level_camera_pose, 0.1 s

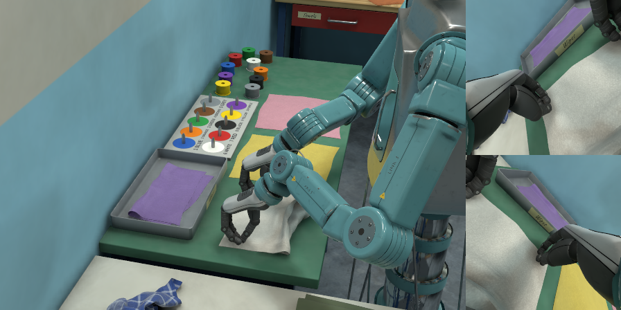R 76 902 1400, 0 100 4, -97 -1 26, 0, tips 17 49 124, 21 64 125, 4 47 125. L 32 904 1221, -2 100 -4, 98 1 -20, 0, tips 15 -38 122, 21 -52 122, 4 -45 123. Base. Camera 917, 1 49 87, 100 -2 0
R519726600500600504403499526000t500500500i500500500m500500500 L508726555498600496598501480000t500500500i500500500m500500500 B500500500

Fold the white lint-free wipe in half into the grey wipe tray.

R520727600501600504403500526000t499499499i500497499m500500501 L507727555498600496598501480000t502489497i500502500m500504499
